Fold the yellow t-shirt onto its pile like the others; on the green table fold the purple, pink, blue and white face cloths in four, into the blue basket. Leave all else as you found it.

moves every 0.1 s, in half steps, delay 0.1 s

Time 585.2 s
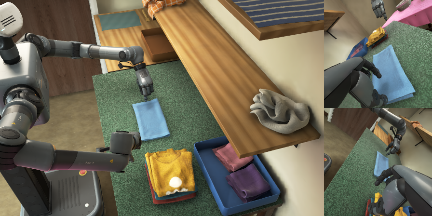C543 R466737439513599501505499600029t517516624i526577625m506544575r487540567e392652379 L474752548506599491454511588027t517483624i526424625m506457575r487459567e379716603

R500500494498498499500
R501500498
hold
L500500500
hold
L499506502498502499500
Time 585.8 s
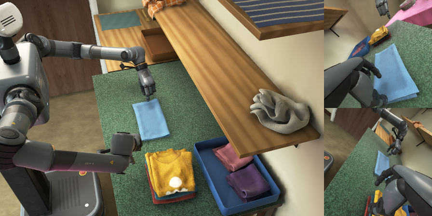C543 R466736437514599499503500600029t517516624i526577625m506544575r487540567e392652379 L476752548506599490451512587027t517483624i526424625m506457575r487459567e380717602

L497512501
L497518503498502499500
L496522505498504499500
L496522505498504499500
L497522503498504499500
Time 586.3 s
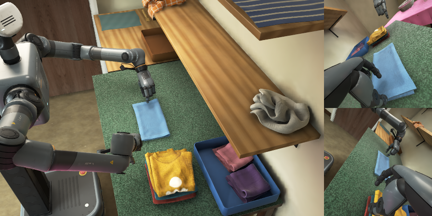C543 R466736437514599499503500600029t517516624i526577625m506544575r487540567e392652379 L475756549506599488454513588027t517483624i526424625m506457575r487459567e379718602

L497524503500504500500
L496524505500504500500
L496518505498504499500
L497514503
L497508501500502500500
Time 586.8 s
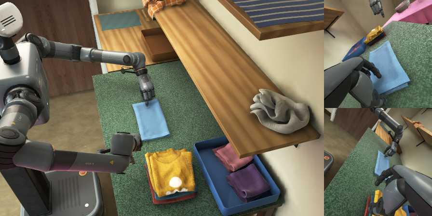C543 R466736437514599500503500600029t517516624i526577625m506544575r487540567e392652379 L474762550506599487457515589027t517483624i526424625m506457575r487459567e378720601

hold
hold
L500502500
L500504500
hold
hold
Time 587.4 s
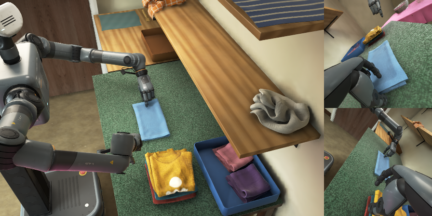C543 R466736437514599499503500600029t517516624i526577625m506544575r487540567e392652379 L474764550506599487458515589027t517483624i526424625m506457575r487459567e378720600

hold
L500502500
L500504500
hold
L500504500
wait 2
L502504496t500495500i499505500
L502504494
L503504493i500505500
L504502491t500495500i499506500
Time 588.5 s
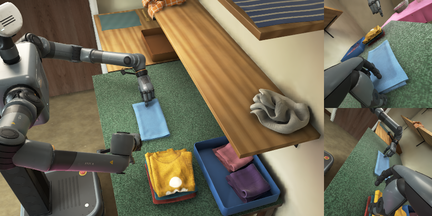C543 R466736437514599499503500600029t517516624i526577625m506544575r487540567e392652379 L474764550506599487458514589024t517482624i526427625m506457575r487459567e378720600

L504502491t500495500i499506500
L504502491t500495500i499506500
L504502491t500495500i499506500
L503502493t500495500i499506500
Lt500494500i499506500
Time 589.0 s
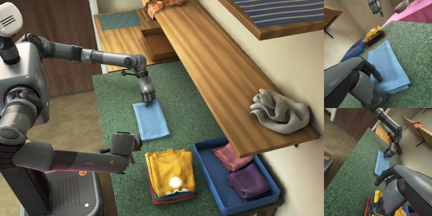C543 R466736437514599499503500600029t517516624i526577625m506544575r487540567e392652379 L475764547506599487458515590014t516477624i525436625m506457575r487459567e380721599

Lt500494500i499506500
Lt500494500i499506500
L502500501t500494499i499507499
Lt500494500i499508499
Lt500494500i499508499
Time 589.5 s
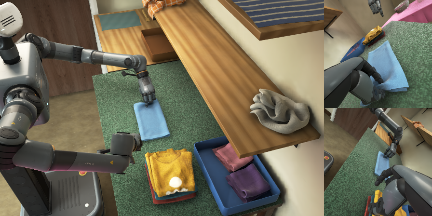C543 R466736437514599500503500600029t517516624i526577625m506544575r487540567e392652379 L476764547506599486458515589004t516470624i524443626m506457575r487459567e380721599

L499502502i499508498
Lt501492500i500504499
Lt501493499i499507498
Lt502487496i499513495m500500498r500500498
Lt502482493i498521491m500500497r500500497
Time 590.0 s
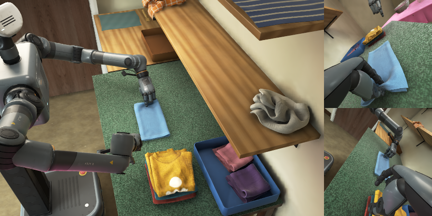C543 R466736437514599500503500600029t517516624i526577625m506544575r487540567e392652379 L476764547506599486458515589000t516467625i524446626m506457575r487459567e380721599

Lt502480493i498523490
Lm500500497r500500497
Lm500500497r500500497
Lm500500497
L500500500m500500497r500500497
L501494498m500500497
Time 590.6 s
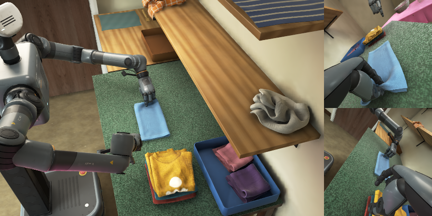C543 R466736437514599500503500600029t517516624i526577625m506544575r487540567e392652379 L476764547506599486458515589000t515466624i524448625m506456569r487459561e380721599

L500486494m500500497r500500497
L503476488m500500497r500499497
L503470482m500500497
L505468476m500499498
L505466476r500499499e514486502
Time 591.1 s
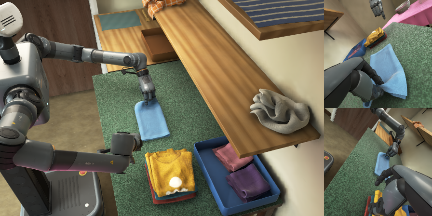C543 R466736437514599499503500600029t517516624i526577625m506544575r487540567e392652379 L476758543506599487458515589000t514466624i524449625m506456565r487458557e381720599

L504468474m500499499
L505470472
L505472472500502500500
L508472471
L508474469500502500500
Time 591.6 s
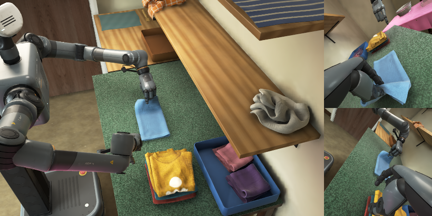C543 R466736437514599499503500600029t517516624i526577625m506544575r487540567e392652379 L478750536506599487458515590000t514466624i524449625m506455563r486457556e386717598

L507478468
L507480468
L506482470500502500500
L505486478
L502492486
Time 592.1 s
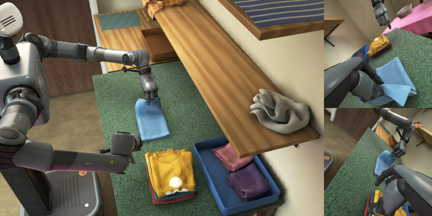C543 R466736437514599499503500600029t517516624i526577625m506544575r487540567e392652379 L480744527506599487460514590000t514466624i524449625m506455563r486457556e391715594

L501496492
hold
hold
L502500494
L504500484502502501500
L506502474
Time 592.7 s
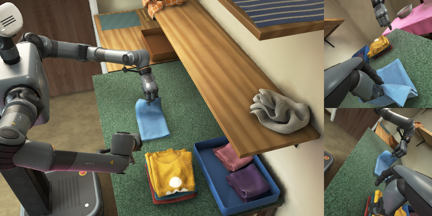C543 R466736437514599499503500600029t517516624i526577625m506544575r487540567e392652379 L481743525506599487459514590000t514466624i524449625m506455563r486457556e392715593

L507502466502502501500
L507504462504504502500
L508506460
L508508458502502501500
L508508460503502499500
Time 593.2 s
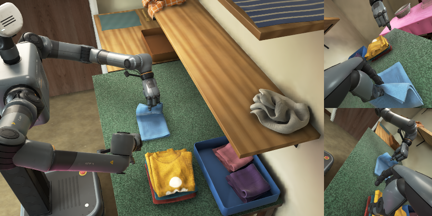C543 R466736437514599499503500600029t517516624i526577625m506544575r487540567e392652379 L483745516504599489462511592000t514466624i524449625m506455563r486457556e398714587

L507512462503502499500
L508518464502502501500
L507524466
L506526470500502500500
L502528473
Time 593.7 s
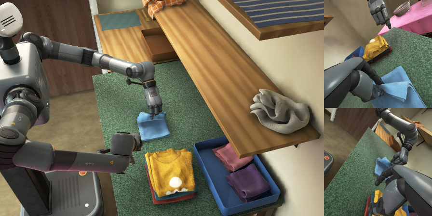C543 R466736437514599499503500600029t517516624i526577625m506544575r487540567e392652379 L485749506503600491463509592000t514466624i524449625m506455563r486457556e402714580

L503526476
L503522482
L501516487
hold
hold
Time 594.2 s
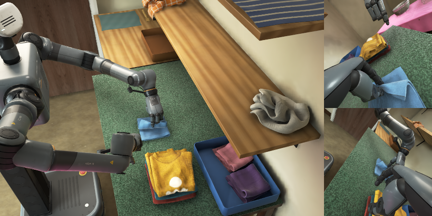C543 R466736437514599499503500600029t517516624i526577625m506544575r487540567e392652379 L486756500503600491464509593000t514466624i524449625m506455563r486457556e403716575

hold
L500500500
L501500498504500502500t504483495i498517493m500500501r500500501
L502500496509500504500t504493497i500504497m500501505r500501504
L500500494511502505500t503504499i501487501m500501509r500501505
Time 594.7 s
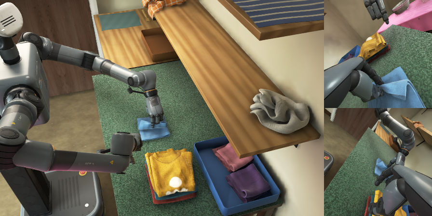C543 R466736437514599499503500600029t517516624i526577625m506544575r487540567e392652379 L486756500502600493464507593000t514466624i524449625m506455564r486458557e404715574

L501500492512502503500t503508500i502482501m500499508r500503507
L500500494512500503500t503510500i501484499m500500506r500502507
L500500494511500505500t501507500i501492499m500500504r500501505
L502500490509500504500t500502500i500499499
L503500482m500500501
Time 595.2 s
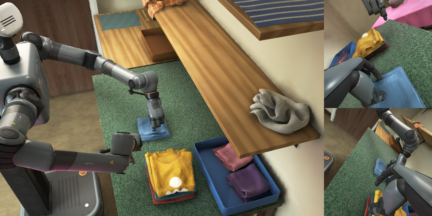C543 R466736437514599499503500600029t517516624i526577625m506544575r487540567e392652379 L486756498498600504464496593015t517475623i526431625m506456575r487460566e407712570

L503502476
L505502476i500501500
L505500476
L505500478
L505500476498500499500
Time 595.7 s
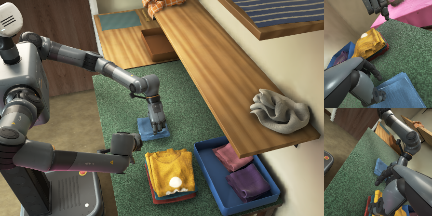C543 R466736437514599499503500600029t517516624i526577625m506544575r487540567e392652379 L487756492498600505464495593014t517475624i525433625m506456575r487460567e410710565

L507498473496500498500
L507496468494500498500
L507496466493500497500
L507486473493500497500
L504466480491500496500
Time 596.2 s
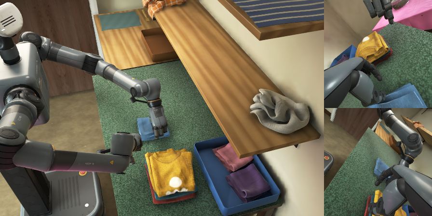C543 R466736437514599499503500600029t517516624i526577625m506544575r487540567e392652379 L489756484499600500464499593014t517475624i525433625m506456575r487460567e411709559

L496456498491496496500
L488456523493492497500e492504546
L486460540493490497500
L485460542491490496500
L487470531493492497500
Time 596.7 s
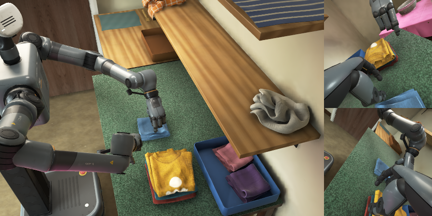C543 R466736437514599500503500600029t517516624i526577625m506544575r487540567e392652379 L488744487504600493459508591014t517474624i525433625m506456575r487460567e410710566

hold
L499498502
hold
hold
R497500512 L495498511500498500500
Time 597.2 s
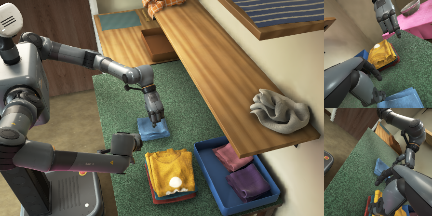C543 R467737437514599500503500600029t517516624i526577625m506544575r487540567e392652379 L487742490505599491457510589014t517474624i525433625m506456575r487460567e407711572

R497500524497498501500 L491496522498496499500
R498498538 L485492533498496499500
R497498549497498503500 L480492544497494501500
R499498562496496505500 L474490552496492500500
R499500571494496504500 L471488561496490500500
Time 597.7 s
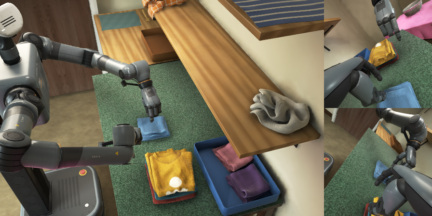C543 R466736447512599497502503600029t517516624i526577625m506544575r487540567e396655379 L483740498505599489453512587014t517474624i525433625m506456575r487460567e403713578

R501500576494496504500 L469488565497490501500
R505498578494496504500 L468488567497490501500
R508500575494496504500 L468490567496490500500
R513500574495496502500 L468492567496490500500
R517504574495496502500 L467492566497492501500
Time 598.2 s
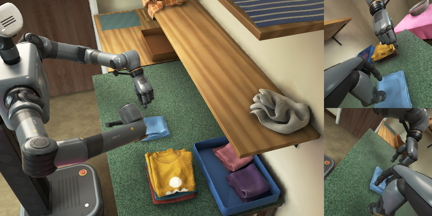C543 R468737467508599492498508600029t517516624i526577625m506544575r487540567e411665382 L474737516507599486444516581014t517474624i525433625m506456575r487460567e391717593

R520508573495496502500e569528548 L467494566497492501500
R521510571495498502500 L469496565496490500500
R523510572495498502500 L468496567496490500500
R525512571495496502500 L467496566497492503500
R523514570495496502500 L467496566497492503500
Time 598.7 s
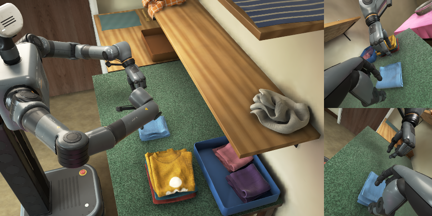C543 R474739487505599487495513599029t517516624i526577625m506544575r487540567e429674395 L465735535509598483437519575014t517474624i525433625m506456575r487460567e375718604

R521518569495498502500 L467498566497490501500
R519520570495498502500 L467498566497490501500
R517522570495498502500 L467498564497492501500
R517526565 L468498563497492501500
R514524555497500501500 L471500555497492503500
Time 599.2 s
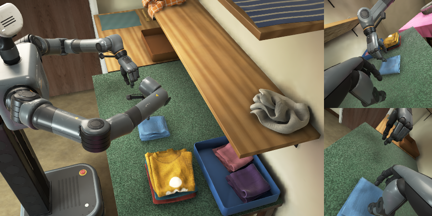C543 R479745506503598482492518598029t517516624i526577625m506544575r487540567e443680414 L455734553510598481431520569014t517474624i525433625m506456575r487460567e358716612

R512522546496500500500 L475500546497494501500
R508518533 L482500534499496502500
R505512524 L488500523499496502500
R504506512500500500500 L493500512
hold
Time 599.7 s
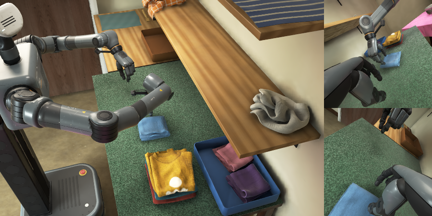C543 R482750517502598479492521597029t517516624i526577625m506544575r487540567e447683427 L450734563510597480427521565014t517474624i525433625m506456575r487460567e347714615

hold
hold
R501506498
R499514497
R500520496500502500500
R500524496
